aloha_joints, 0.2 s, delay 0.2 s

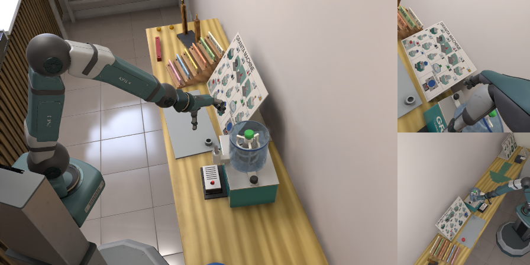R joints 44 14 125 -6 -7, 445 -362 1066, 8 -18 -98, 76 -62 18, 96, tips 15 -11 123, 24 106 124, 6 106 125. Torso joints 692. Base. Camera -386 -654 1954, 63 25 -74, 31 -95 -6
[0.777, 0.251, 2.177, -0.113, -0.115, 1.00, 0.015, -0.011, 0.123, 0.024, 0.106, 0.124, 0.006, 0.106, 0.125, 0.692, 0.000, 0.000, 0.000]

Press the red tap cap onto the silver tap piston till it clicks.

[0.562, 0.434, 2.027, -0.110, -0.235, 1.00, 0.015, -0.012, 0.123, 0.023, 0.106, 0.124, 0.006, 0.106, 0.125, 0.692, 0.000, 0.000, 0.000]
